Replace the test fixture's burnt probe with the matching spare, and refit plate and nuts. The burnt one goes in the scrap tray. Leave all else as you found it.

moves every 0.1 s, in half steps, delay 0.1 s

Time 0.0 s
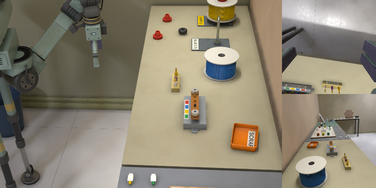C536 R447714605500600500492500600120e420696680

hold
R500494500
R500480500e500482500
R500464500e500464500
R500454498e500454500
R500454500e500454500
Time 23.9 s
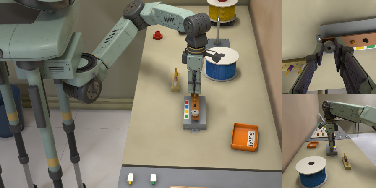C536 R536733582500600500498500400022e486695653

R502500499500386500500e497496499
R502500499500388500500e504506500
R502500499500386500500e502502499
R502500499500388500500e499496498
R502500499500388500500e499498498
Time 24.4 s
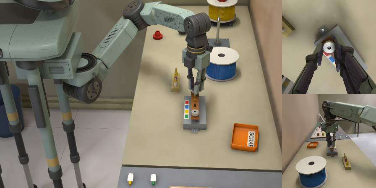C536 R536733582500600500585500448022e486694653

R502500499500386500500e495492498
R500500500500392500510
R500500500500432500507
R500500500500476500500
hold
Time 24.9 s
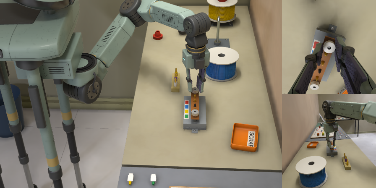C536 R536733582500600500597500526029e483690653

R501500502500508500500
R500500500500546500500e519526505
R500500500500588500500
R500500500500608500500
R500500500500614500500
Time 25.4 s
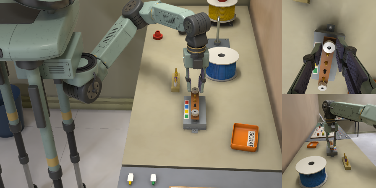C536 R536733582500600500599500485029e488697654

R502500499500614500500
R502500499502612499500e514522498
R500500500502612499500e502502499
R497500499500612500500e500502500
R500502500500614500500e498498501
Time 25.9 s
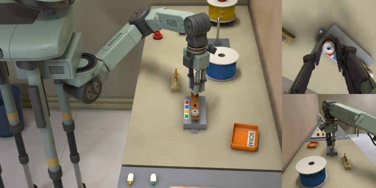C536 R537733582500600500538500407029e491703654

R500500500500614500500e500500500
R500498500500614500500e500498500
R500500500500614500500e498498501
R500500500500614500500e500502500
R500500500500614500500e498498501
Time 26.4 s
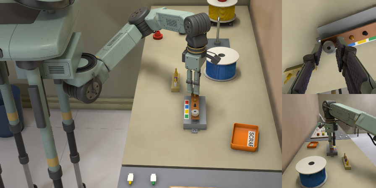C536 R536733582500600500440500420029e491703654

R500500500500614500500e504508500
R500500500500610500500e502502499
R500502500500612500500e502504499
R500500500500612500500e500500500
R500500500500614500500e500498500
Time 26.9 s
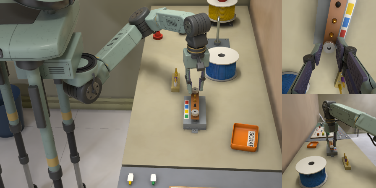C536 R536733582500600500401500511029e491704654

R500500500500612500500e502502499
R500500500500614500500e498498501
R500500500500612500500e500500500
R500500500500614500500e499496498
R500502500500614500500e499498498
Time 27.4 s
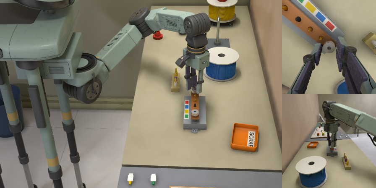C536 R536733582500600500459500591029e491703654

R500500500500612500500e502502499
R500498500500612500500e500498500
R500500500500612500500e507508497
R500500500500606500500
R500502500500568500500
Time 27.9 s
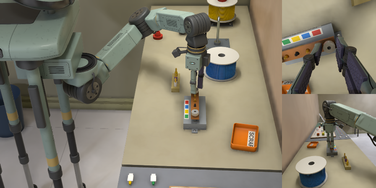C536 R536733582500600500556500583029e493706654

hold
hold
hold
R500500500500498500487
R500500500500490500500
R500500500500454500500
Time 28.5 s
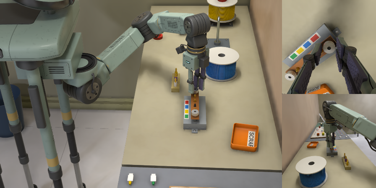C536 R536733582500600500571500571026e494707654

R500498500500412500500e475458502
R500498500500392500500
R500498500500386500500
R500498500500386500490
R500498500500388500500e486474497
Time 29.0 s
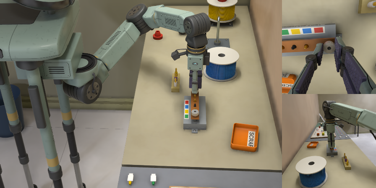C536 R536733582500600500495500600022e487696654

R500498500500390500500e497494499
R500498500500388500500e497494499
R500498500500388500500e499498498
R500498500500386500500e504506500
R500498500500388500500e500500500
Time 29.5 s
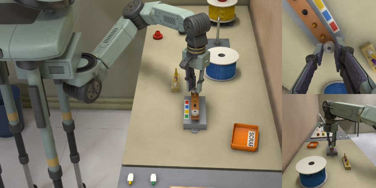C536 R537733582500600500412500547022e486695653

R500500500500388500500e500500500
R500500500500388500500e497496499
R500498500500388500500e499498498
R500498500500388500500e503506501
R500498500500390500500e500500500
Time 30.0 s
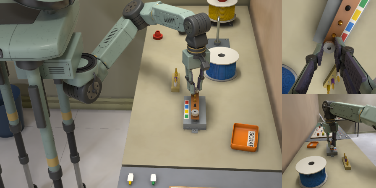C536 R537733582500600500414500449022e486695653

R500498500500386500500e498496501
R500500500500386500500e500498500
R499500498500386500500e500500500
R499500498500386500500e502502499
R499500498500386500500e503504501
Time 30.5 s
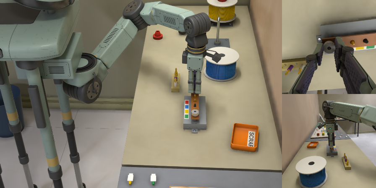C536 R537733582500600500499500400022e486695653

R500500500500388500500e497496499
R500500500500386500500e498498501
R500500500500386500500e503504501
R501500497500388500500e499498498
R501500497500390500500e497494497
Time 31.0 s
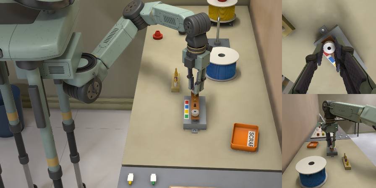C536 R536733582500600500586500449022e486695653

R502500499500390500500e493488499
R502498499500396500500
R502496499500432500500
R502492499500474500500
hold
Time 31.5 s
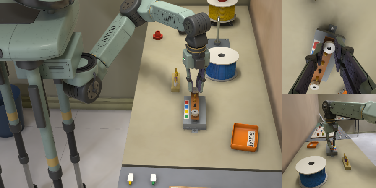C536 R536733582500600500597500526022e483690652

hold
R502496499
R502500499500502500510
R502500499500502500507
hold
hold
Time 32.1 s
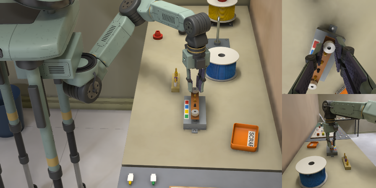C536 R537733582500600500596500527029e483690652

R498500501500508500500
R498500501500546500500e516528507
R500500500500588500500
R502502499500610500500
R500500500500614500500
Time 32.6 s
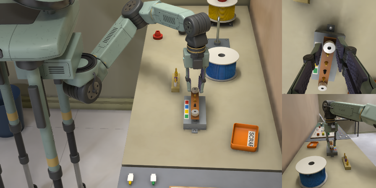C536 R537733582500600500599500484029e488697654

R500500500500614500500
R500500500500614500500e515524500
R500502500500614500500e502502499
R500500500500614500500e502500499
R500500500500614500500e498498501
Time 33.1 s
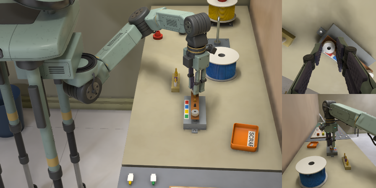C536 R536733582500600500536500407029e491703654

R500500500500614500500e500500500
R500500500500614500500e500500500
R500500500500612500500e500500500
R500500500500612500500e502502499
R500500500500616500500e498498501
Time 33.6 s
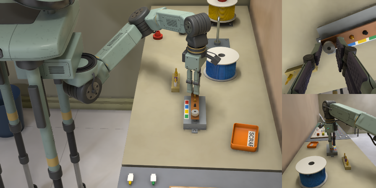C536 R536733582500600500439500421029e491703654

R500500500500616500500e500500500
R500500500500608500487e498498501
R500500500500566500500
R500500500500514500500
R500500500500456500500
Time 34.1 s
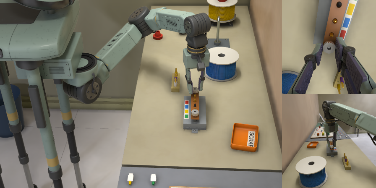C536 R537733582500600500400500491023e491703654

R500500500500412500500
R500500500500392500500
R500500500500386500490e480468498
R500500500500386500500e488482498
R500500500500388500500e496494500
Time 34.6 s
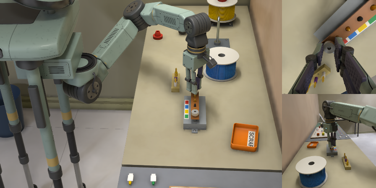C536 R537733582500600500440500420022e486694653

R499500498500386500500e503506501
R499500498500386500500e500500500
R499500498500386500500e499498498
R500500500500386500500e503506501
R500500500500386500500e502502499
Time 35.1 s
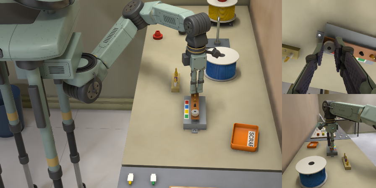C536 R536733582500600500538500408022e486695653

R502500499500386500500e499496498
R502500499500386500500e499496498
R502500499500386500500e497492497
R502500499500386500500e490480496
R502498499500394500500e494488496
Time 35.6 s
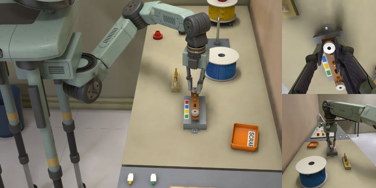C536 R536733582500600500599500487022e484692653

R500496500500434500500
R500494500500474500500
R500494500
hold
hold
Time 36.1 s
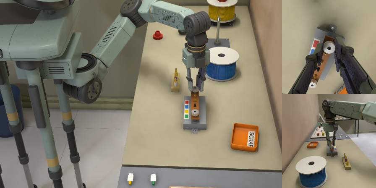C536 R537732582500600500596500527022e484691653

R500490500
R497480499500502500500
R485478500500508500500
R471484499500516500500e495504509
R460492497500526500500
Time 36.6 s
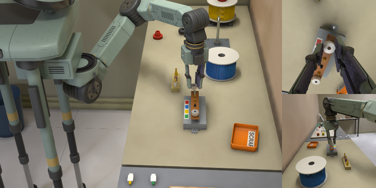C536 R533728582500600500598500521023e483691653

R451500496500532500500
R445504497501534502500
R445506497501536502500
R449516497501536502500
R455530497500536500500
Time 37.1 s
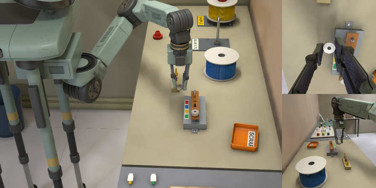C536 R520730581500600500599500490022e480694658

R468542496500536500500e511542517
R484546498501536502500
R493544499501536502500
R498538501500536500500
R500530500500536500500
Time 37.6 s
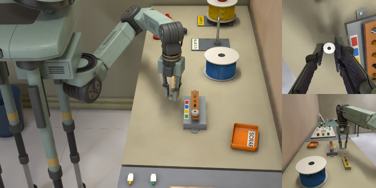C536 R515741580500600500590500457022e484705661

R500524500500536500500e504516505
R500520500500536500500e493500505
R500516500500532500500e495500504
R500512500500520500500
R500510500
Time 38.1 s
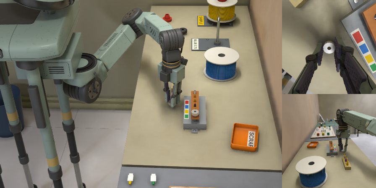C536 R515746580500600500575500434022e484707662

hold
R500502500500500500510
hold
hold
hold
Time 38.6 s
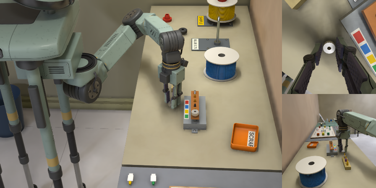C536 R515747580500600500574500433032e484708662

hold
hold
R500498500500546500500e498498501
R500496500500592500500e496492500
R500496500500610500500e502502499
R500496500500614500500e504504498
